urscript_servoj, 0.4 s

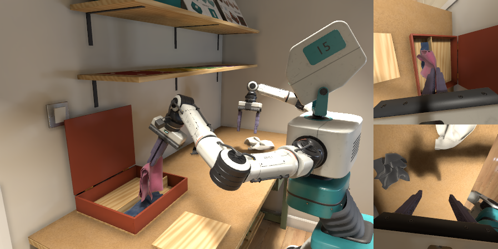R joints 107 50 -90 74 111 -101 -72, 515 -305 171, -4 24 -97, -99 -16 0, 89. L joints 114 75 -88 102 82 -90 -51, 516 452 218, 50 11 -86, 83 21 51, 5. Torso joints 254. Base. Camera -179 1092 596, 62 -75 -25, -77 -63 -1
servoj([1.8646, 0.8800, -1.5711, 1.2857, 1.9340, -1.7677, -1.2552]) # right
rq_move(78) # right
servoj([1.9923, 1.3169, -1.5389, 1.7730, 1.4302, -1.5629, -0.8936]) # left
rq_move(245) # left
set_torso([0.254])
set_base([0.000, 0.000, 0.0000])

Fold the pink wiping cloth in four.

servoj([1.9587, 1.3979, -1.5196, 1.6934, 1.4236, -1.4606, -1.1167]) # left
rq_move(244) # left
set_base([0.000, 0.000, 0.0004])
